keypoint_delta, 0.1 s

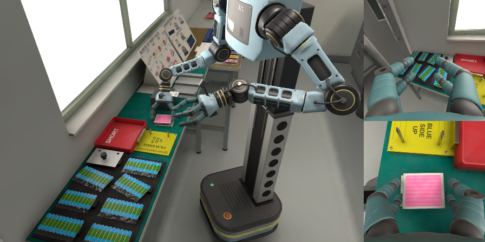R -125 850 1162, -9 85 -52, -99 0 16, 89, tips 19 -53 131, 19 53 131, -19 53 131, -19 -53 132. L -25 565 780, -93 30 -20, -15 17 97, 40, tips 19 28 131, 19 -28 131, -19 -28 131, -19 28 131. Base. Camera 1675, -2 60 80, 100 3 0

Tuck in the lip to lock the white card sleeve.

R500501503496497496505497494t500500500i500500500m500500500r500500499 L500500500500500500500500500t500501500i500500500m500500500r500500500 B500500500
